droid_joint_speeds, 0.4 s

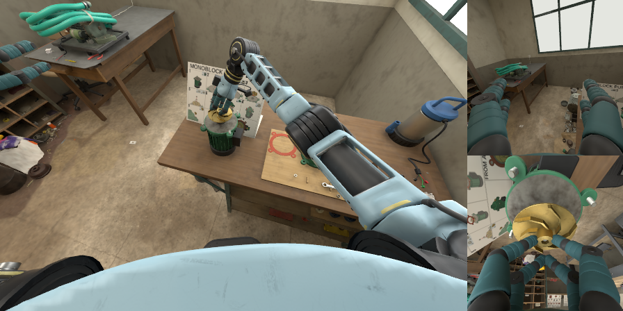R joints 71 -4 -38 39 -121 89 32, 614 25 254, 0 45 -89, -100 4 2, 18, tips 18 -17 129, 19 17 130, -19 5 131, -19 -4 131. L joints -7 47 47 137 -128 60 -83, 477 426 527, 100 4 -7, 3 -99 -14, 112, tips 19 66 131, 19 -66 131, -19 -66 131, -19 66 131. Torso joints 768. Base. Camera 124 -3 674, 53 -4 -85, -8 -100 0

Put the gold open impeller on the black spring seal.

[0.04, -0.06, -0.01, -0.21, 0.03, -0.04, -0.21, 0.97, -0.001, -0.009, 0.009, 0.000, 0.008, 0.015, 0.000, 0.009, 0.020, 0.000, -0.009, 0.019, 0.00, 0.00, 0.00, 0.00, 0.00, 0.00, 0.00, 0.00, 0.000, 0.000, 0.000, 0.000, 0.000, 0.000, 0.000, 0.000, 0.000, 0.000, 0.000, 0.000, 0.000, 0.000, 0.000, 0.000]
